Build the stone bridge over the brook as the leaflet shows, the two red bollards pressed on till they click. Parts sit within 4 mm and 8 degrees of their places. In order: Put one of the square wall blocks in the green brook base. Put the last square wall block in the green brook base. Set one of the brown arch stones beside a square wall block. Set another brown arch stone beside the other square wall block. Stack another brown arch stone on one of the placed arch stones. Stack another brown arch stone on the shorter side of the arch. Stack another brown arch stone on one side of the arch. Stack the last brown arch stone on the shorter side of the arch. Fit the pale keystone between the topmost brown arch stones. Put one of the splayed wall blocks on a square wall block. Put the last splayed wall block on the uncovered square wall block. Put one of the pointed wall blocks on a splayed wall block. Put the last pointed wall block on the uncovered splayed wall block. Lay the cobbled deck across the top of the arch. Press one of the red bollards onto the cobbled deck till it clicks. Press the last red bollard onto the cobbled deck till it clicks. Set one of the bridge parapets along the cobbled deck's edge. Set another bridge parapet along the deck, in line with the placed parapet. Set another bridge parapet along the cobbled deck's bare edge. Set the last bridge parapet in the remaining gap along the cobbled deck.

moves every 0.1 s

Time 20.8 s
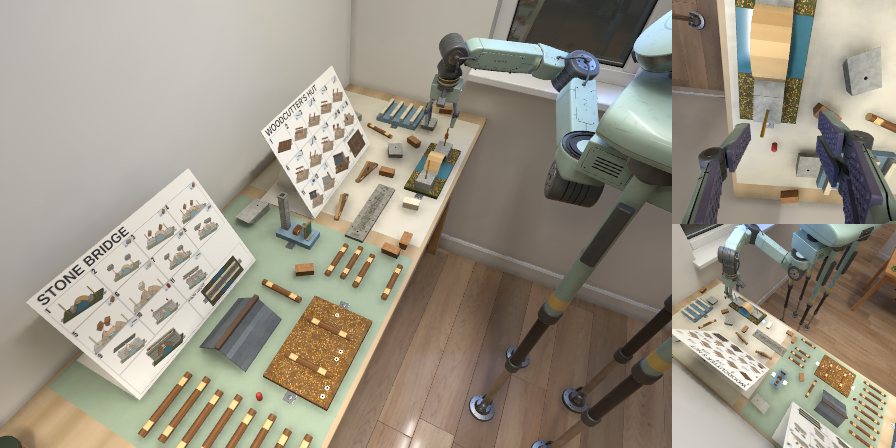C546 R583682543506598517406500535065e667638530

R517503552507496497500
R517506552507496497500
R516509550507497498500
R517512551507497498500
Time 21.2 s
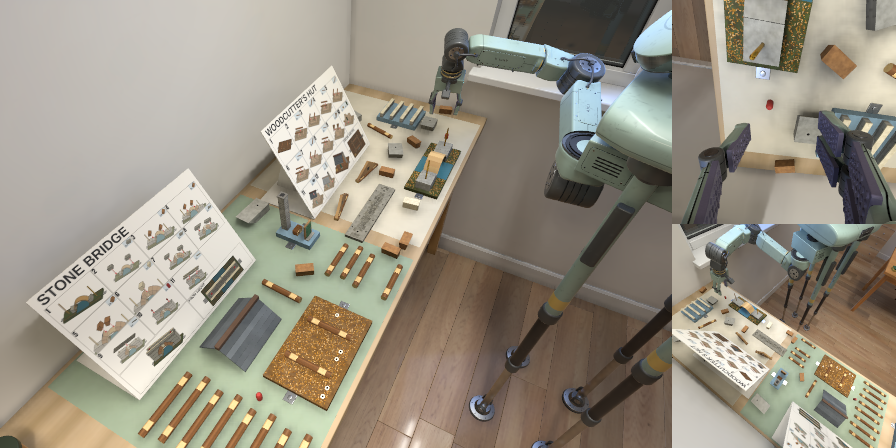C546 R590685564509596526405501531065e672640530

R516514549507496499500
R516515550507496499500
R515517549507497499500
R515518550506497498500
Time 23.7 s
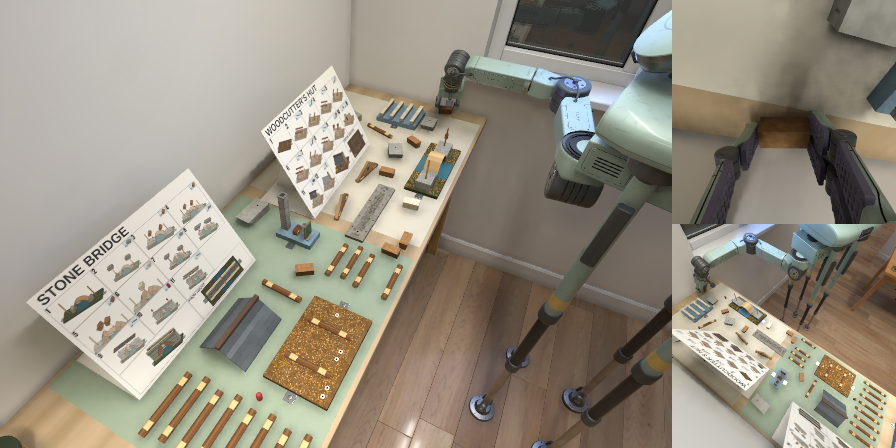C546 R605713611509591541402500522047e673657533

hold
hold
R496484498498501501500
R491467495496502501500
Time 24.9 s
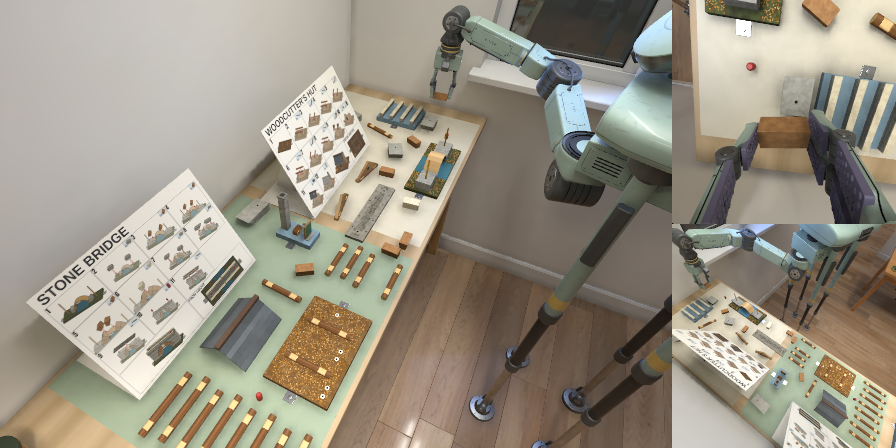C546 R591683586499600497406500533047e661645534

R498484458481505506500e510489495
R500488455481505507500e518499496
R501492453481505508500e523508498
R502497449481505508500e526516499
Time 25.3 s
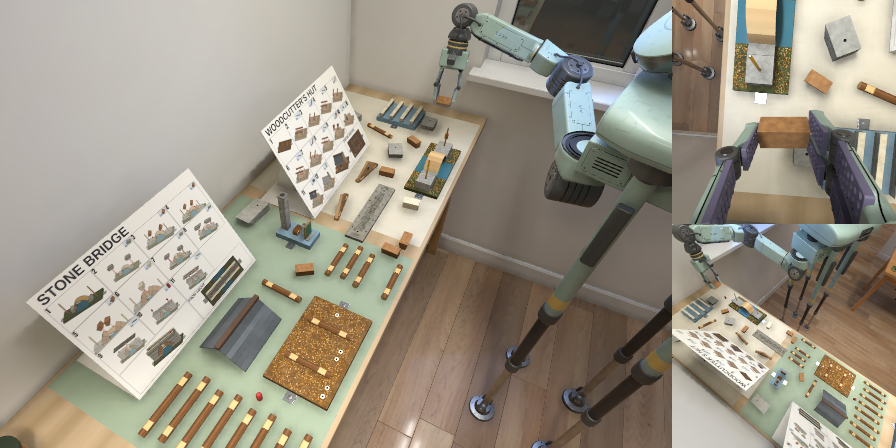C546 R590678568488595472408499539047e667643532

R502505447481504507500e530522497
R502516447482504507500e533529496
R499530454485504507500e530532496
R496541465489503505500e522534497
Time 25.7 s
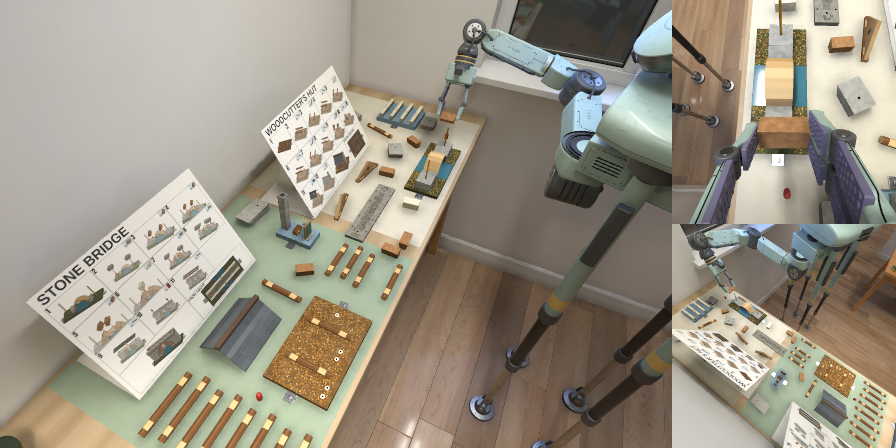C546 R591683547477585452410500544047e680653530

R494545476
R494540485
R496526492
hold
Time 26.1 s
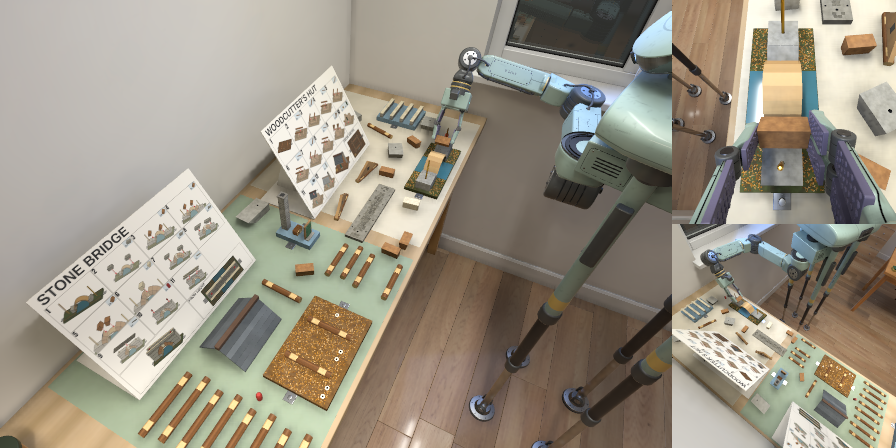C546 R588699540474582448411501545047e683663530

hold
hold
hold
hold
R499507498499500501500
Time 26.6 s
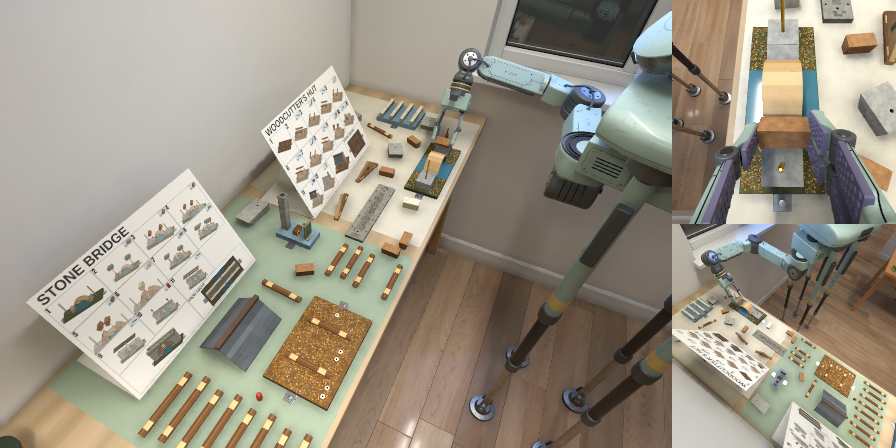C546 R588699540474582449411500545047e683663530

R498513496
R498517495
R498515495
R499510496
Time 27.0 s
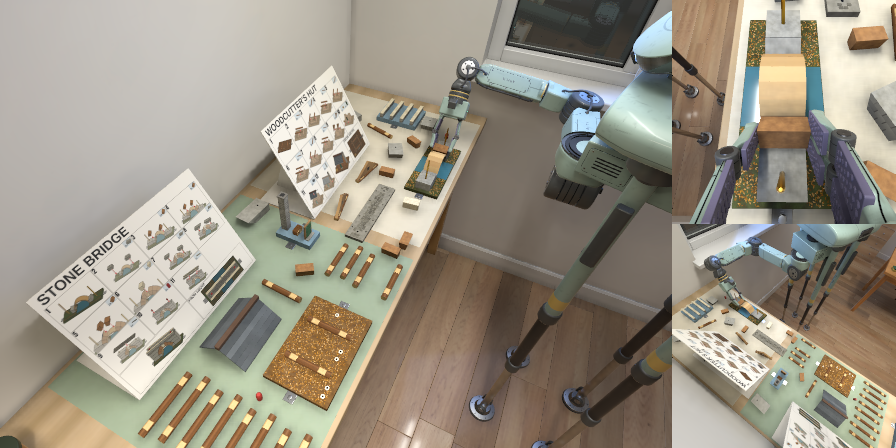C546 R588705538474581448411500545047e684667530

R500505498
R501503498
R501502499500500500517
hold
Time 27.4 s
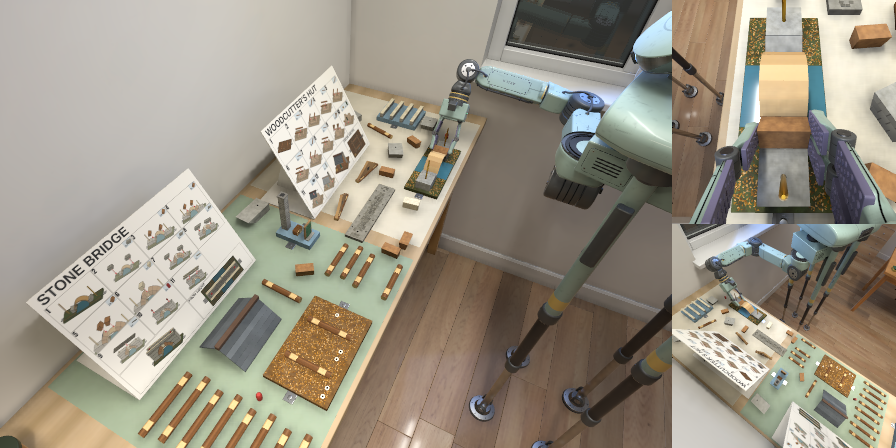C546 R588706538473581448411500545049e684667530

hold
hold
hold
hold
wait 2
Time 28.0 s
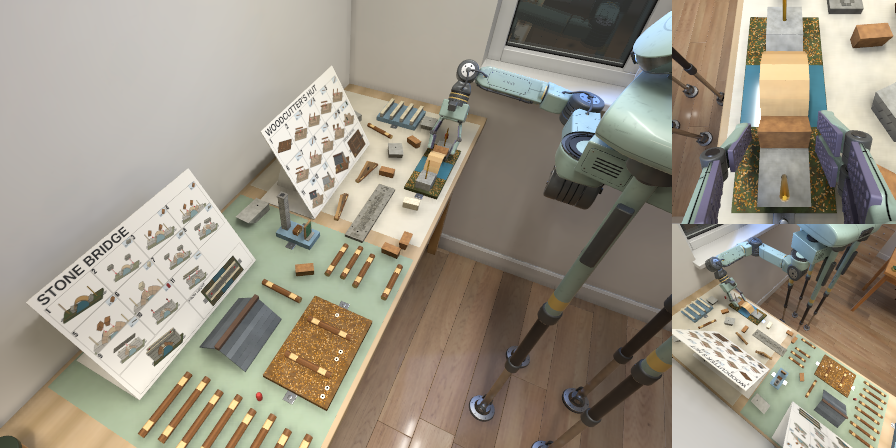C546 R588706537474581448411500545064e684668530

R501485503
R501470503
R494467488501500500500
R485475469501500499500
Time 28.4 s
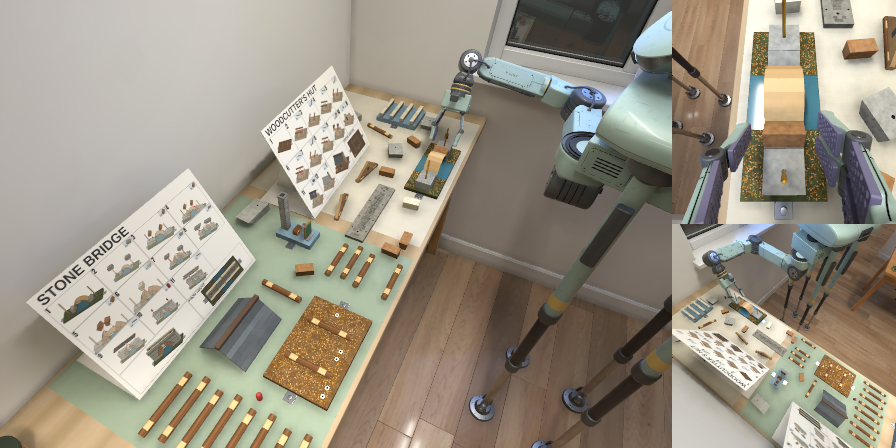C546 R587697537473581448411500545064e684663530

R479483457501500499500e495485501
R477488452502500499500e495485501
R478494452502501499500e492487502
R477497452502501499500e489488503
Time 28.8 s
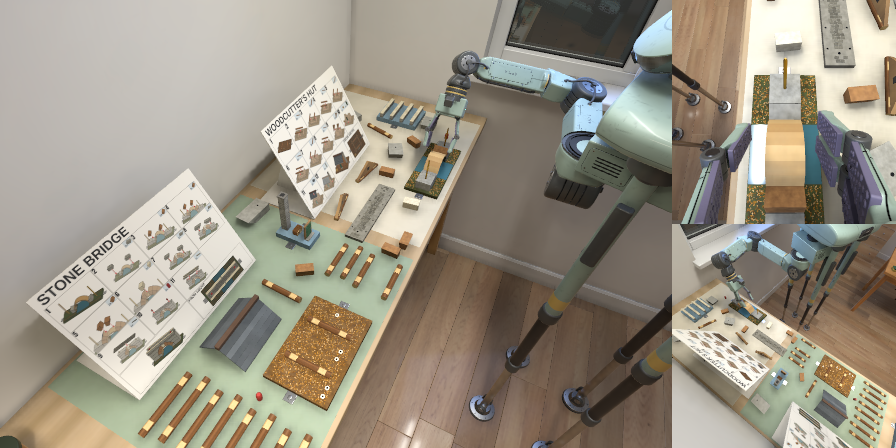C546 R578692518475583451411500546064e681657530

R476499451e484487504
R476500451502501499500e480488505
R477500451502501499500e476486505
R477501452502501499500
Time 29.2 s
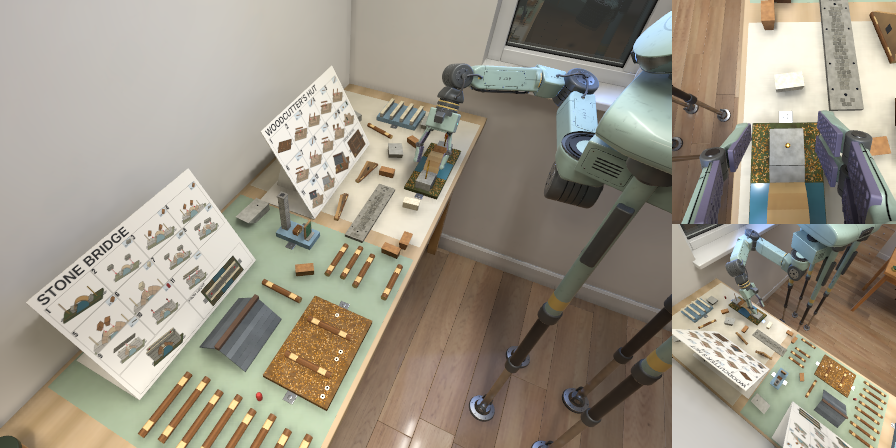C546 R568691497476586454412500547064e673651532

R477502453502501499500
R476503451502500499500
R476504451502500499500
R477504452502501500500
